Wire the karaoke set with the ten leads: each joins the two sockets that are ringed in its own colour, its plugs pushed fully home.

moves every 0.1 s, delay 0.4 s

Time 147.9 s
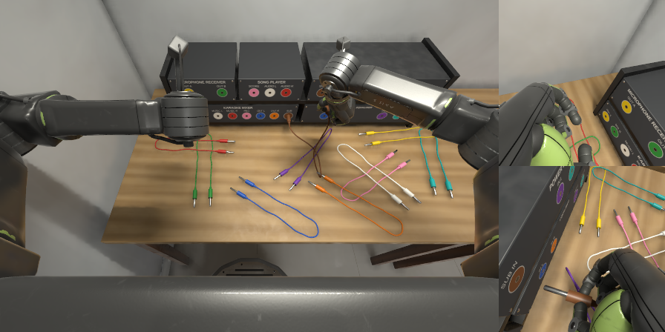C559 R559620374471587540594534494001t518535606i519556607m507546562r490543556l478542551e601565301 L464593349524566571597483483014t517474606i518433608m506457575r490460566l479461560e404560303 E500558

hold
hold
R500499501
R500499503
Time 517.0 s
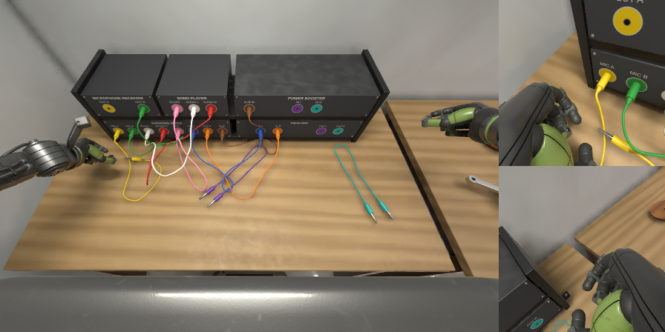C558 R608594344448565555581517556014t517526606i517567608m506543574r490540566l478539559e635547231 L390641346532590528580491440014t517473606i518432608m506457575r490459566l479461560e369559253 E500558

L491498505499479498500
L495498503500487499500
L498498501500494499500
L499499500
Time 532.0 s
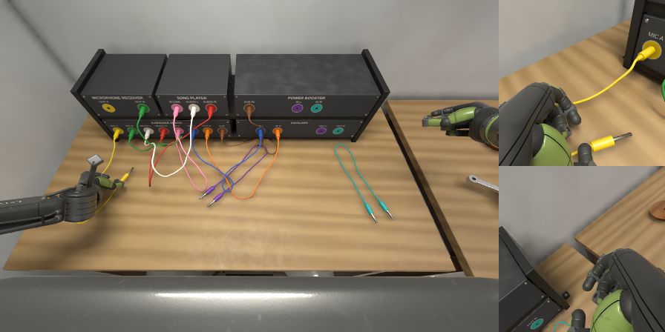C559 R608594344448565555581517556014t517526606i517567608m506543574r490540566l478539559e635547231 L391653330520585549592500462014t517474606i517432608m507456574r490460566l478461559e370561256 E500558

L506514508
L503512504
L501509500
L499505499e501506498
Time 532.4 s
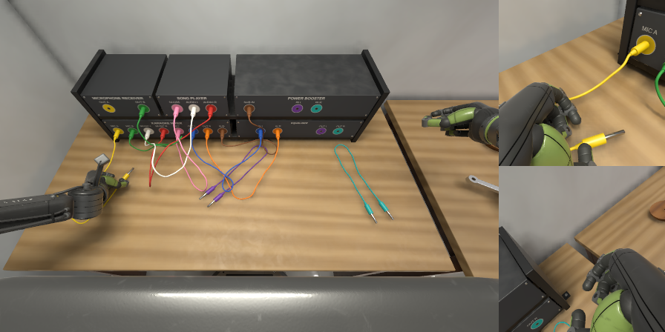C559 R608594344448565555581517556014t517526606i517567608m506543574r490540566l478539559e635547231 L394657333521585549592500461014t517474606i517432608m507456574r490460566l478461559e371564259 E500558

L499504499t500500501
hold
hold
Li499500501m499500500r500500501
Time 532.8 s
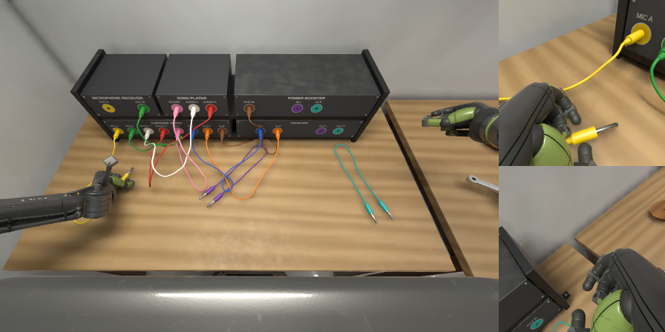C559 R608594344448565555581517556014t517526606i517567608m506543574r490540566l478539559e635547231 L395662335521585549592500461014t517474605i517433607m507456574r490460566l478461559e373568262 E500558

Lt500496501i500504501
hold
Li501505500
Lt499497500i500505500
Li500505500
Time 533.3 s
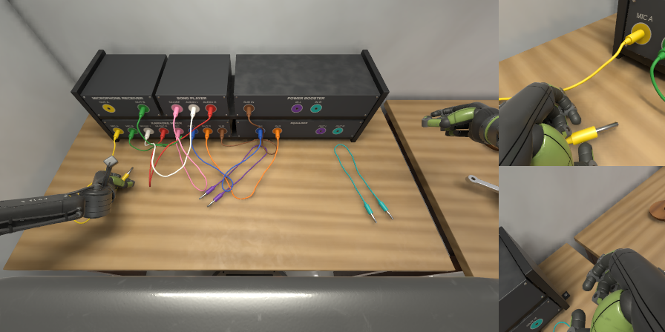C558 R608594344448565555581517556014t517526606i517567608m506543574r490540566l478539559e635547231 L394662336521585549592500460014t518473606i517433607m506456574r490460566l478461559e373569262 E500558

Lt499498500i500505500
L500504498t499503500
Li501505500
hold
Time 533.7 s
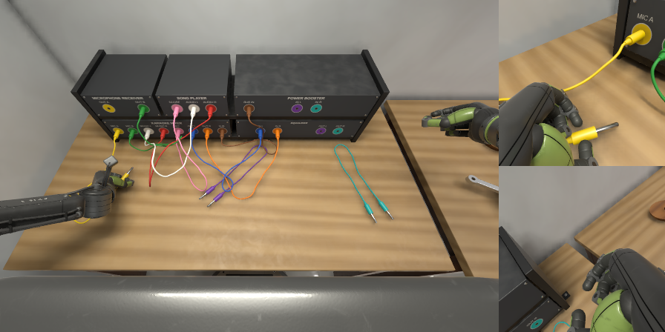C558 R608594344448565555581517556014t517526606i517567608m506543574r490540566l478539559e635547231 L394662336521585549592501461009t519470606i518437607m506456574r490460566l478461559e373569262 E500558

Li500504501
Li500504501
Li500504501
Li500505500
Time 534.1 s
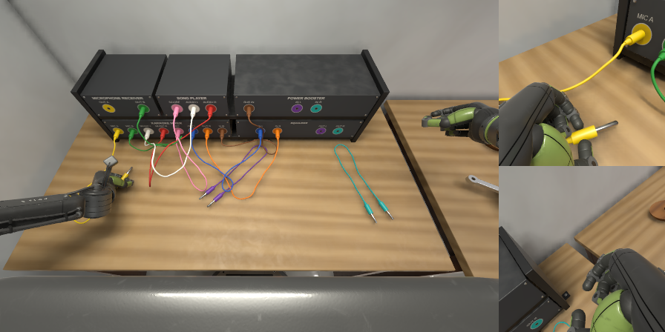C558 R608594344448565555581517556014t517526606i517567608m506543574r490540566l478539559e635547231 L394662336520585549592501461007t518470606i518441607m506457574r490460566l478461559e373569262 E500558

L502504498499501499500t499500500i500501499
Lt499497499i500503498m501500499r500500498l501500499
Lt500496499i501503498m501500497r500500497l501500497
hold
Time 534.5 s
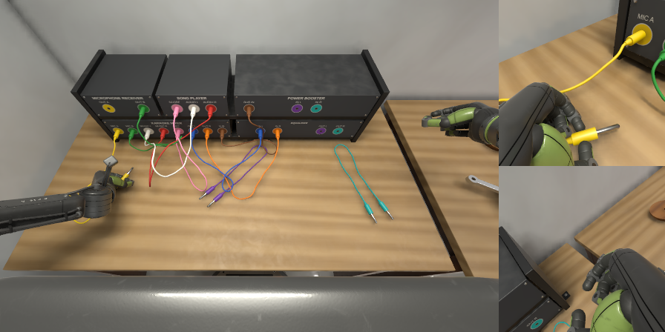C558 R608594344448565555581517556014t517526606i517567608m506543574r490540566l478539559e635547231 L394662336520585549592501461006t518472606i519445608m506457574r490460566l478461559e373569262 E500558

Lm500500497r500500497
Lt499497500i500504499m500500497r500500497l500500498
hold
Lt499498499m500500497r500500497l500500498
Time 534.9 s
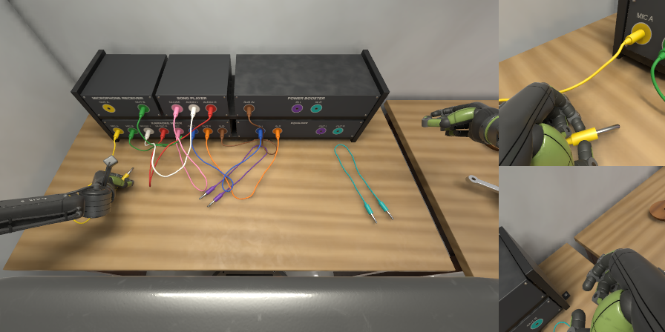C558 R608594344448565555581517556014t517526606i517567608m506543574r490540566l478539559e635547231 L394662336521585549592500460004t518470605i519446607m506457573r490460565l479461558e373568262 E500558

Lt499495498i501507497m500500497l500499498
L500502498t501485492i504516490r500499498
L500499498t503475484i506524480m500499498
L500494499t503471479i507528474m500499498r500499498l500499498e498500493
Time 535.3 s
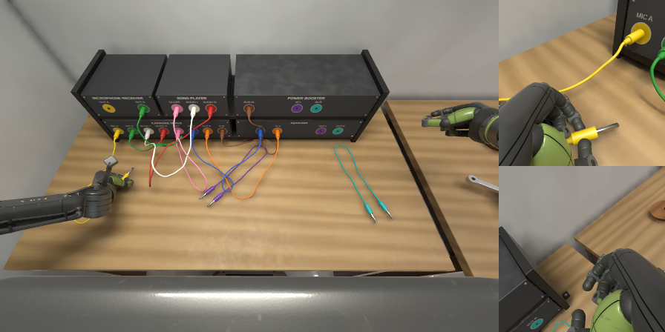C558 R608594344448565555581517556014t517526606i517567608m506543574r490540566l478539559e635547231 L394662336521585549592500460003t518468606i519446608m507456569r490460562l479461556e373568262 E500558

L499486501500498499500t504471478i508530473m500499498
L498474502499495498500t503474482i507528477m500500497r500499497l500499498
L498463505499492497500t502478486i506526481m500500497l500499498
L495453507498488495500t500483489i505523484r500499497
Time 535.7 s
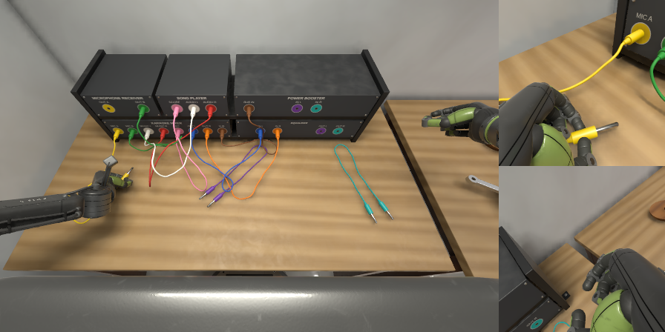C559 R608594344448565555581517556014t517526606i517567608m506543574r490540566l478539559e635547231 L395662335521585548592500460001t519467606i519445608m507456566r490459559l479460554e373568261 E500558

L494447509497485494500t499487492i504520488m500499498l500499498
L494444510497484493500t500486491i505520487r499499499
L495447511497484493500t501482488i505523483m500499500r499498500l501500500
L496458513498487494500t502479485i506525479m500500501r499499500l500500501
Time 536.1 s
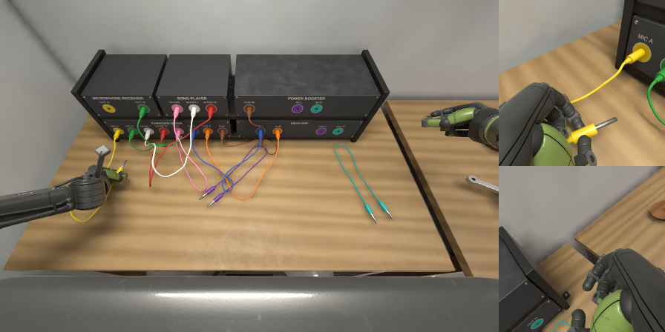C559 R608594344448565555581517556014t517526606i517567608m506543574r490540566l478539559e635547231 L394652337520585549594497467000t520465606i519445608m507455563r490458557l478458551e371565257 E500558

L498472515498491495500t502476483i507527477
L498486513499495498500t502473480i507528474
L499495510t502477484i507526478
L500500505500499500500t501481487i506523482m500499498r500499499l500500499
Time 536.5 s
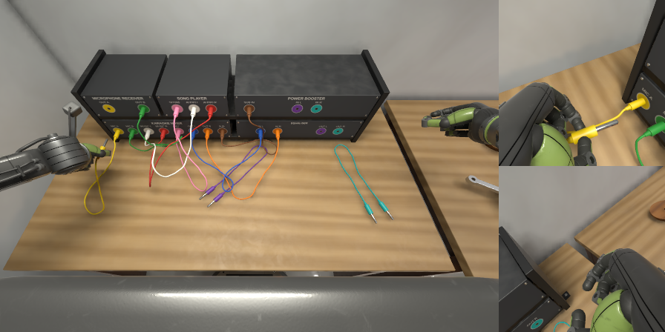C559 R608594344448565555581517556014t517526606i517567608m506543574r490540566l478539559e635547231 L391628341516585550599487490002t519466607i519445609m507454561r490457555l478457550e369558255 E500558

Lt500485491i505520486
Lt499487492i504518487m500500499
Lm500501501l501500501
hold
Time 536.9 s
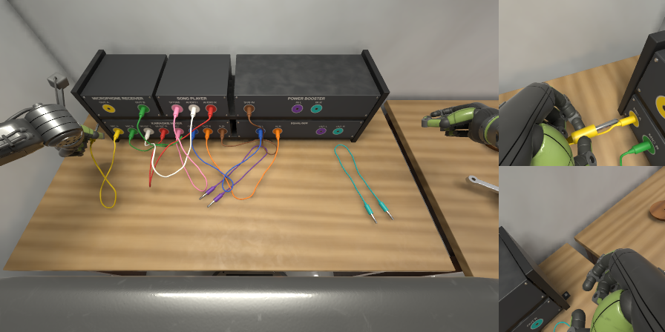C559 R608594344448565555581517556014t517526606i517567608m506543574r490540566l478539559e635547231 L390621347515585550598482499001t519466607i519445609m507455562r489457555l478457550e370557259 E500558

Lr500501501
hold
hold
hold
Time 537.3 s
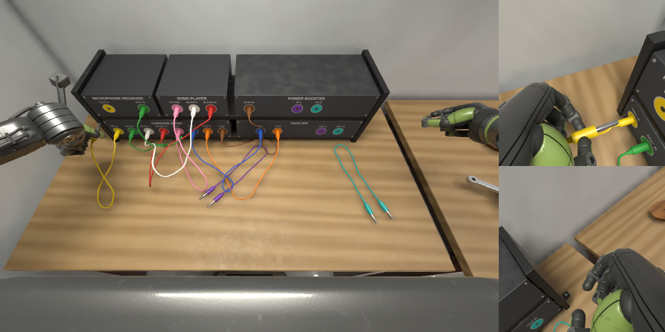C559 R608594344448565555581517556014t517526606i517567608m506543574r490540566l478539559e635547231 L390621347515585550598482500002t518466607i519445609m507454561r490456555l477457550e371558260 E500558

hold
hold
hold
hold
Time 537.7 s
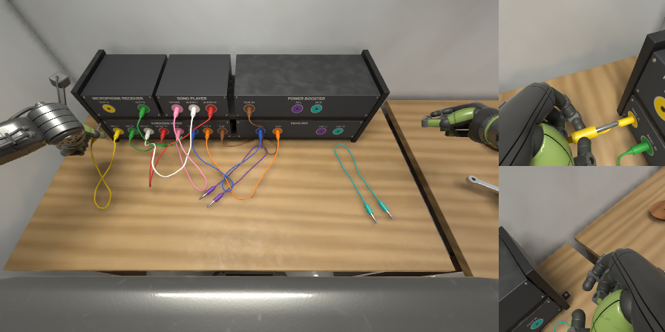C559 R608594344448565555581517556014t517526606i517567608m506543574r490540566l478539559e635547231 L390621347515585550598482500002t518467607i519445609m507455562r490457556l478457551e371558259 E500558

L500499503
L500498508499500500500e503498510
L501497515498500500500
L501497521498500500500
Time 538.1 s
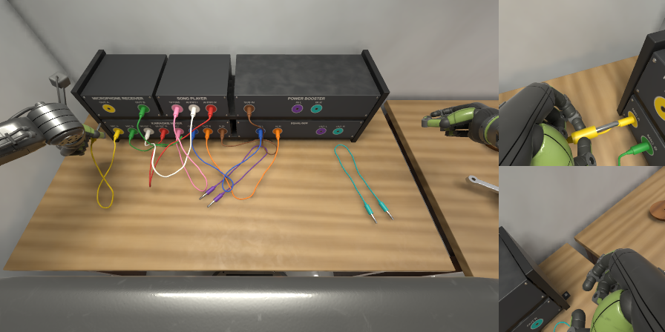C559 R608594344448565555581517556014t517526606i517567608m506543574r490540566l478539559e635547231 L390621347515585550598482500002t518467607i519445609m507455562r490457556l478457551e371558259 E500558

L502498523497500500500
L501497522
L501498515499500500500
L500499508
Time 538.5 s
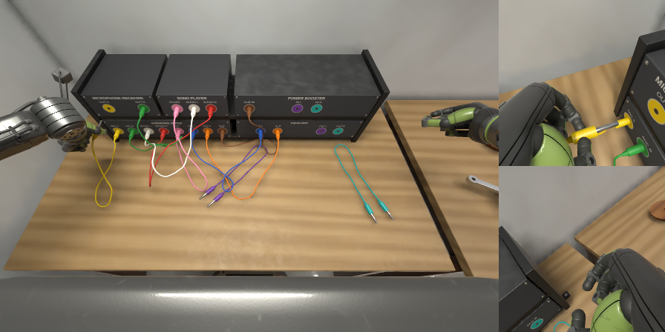C559 R608594344448565555581517556014t517526606i517567608m506543574r490540566l478539559e635547231 L391620351515586548598483500002t518467607i519445609m507455562r490457556l478457551e372557263 E500558

hold
L500498500
hold
hold
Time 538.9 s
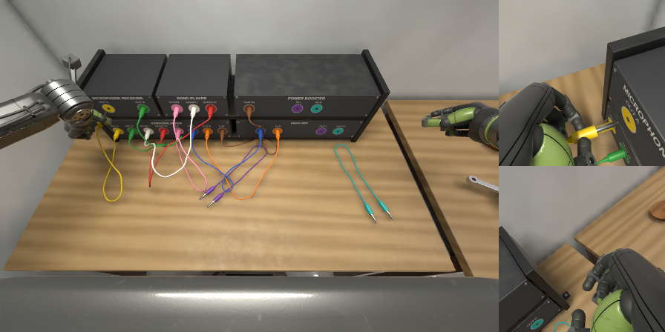C559 R608594344448566555581517556014t517526606i517567608m506543574r490540566l478539559e635547230 L391620360515588545598482501002t518467607i519445609m507455562r490457556l478457551e375559271 E500558

hold
hold
L500499500
L499499502
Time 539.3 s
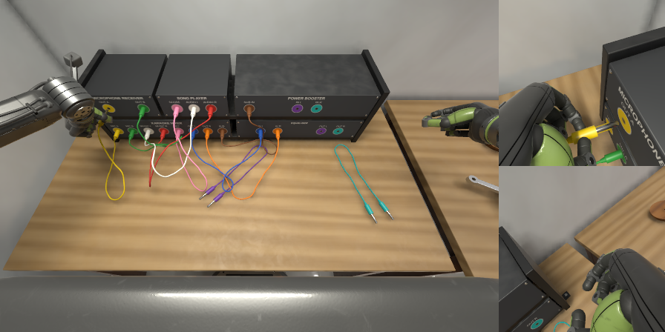C559 R608594344448565555581517556014t517526606i517567608m506543574r490540566l478539559e635547231 L391620361515588546598482501002t518467607i519445609m507455562r490457556l478457551e376559272 E500558

L499499505
L500499507
L500499508
L501499508
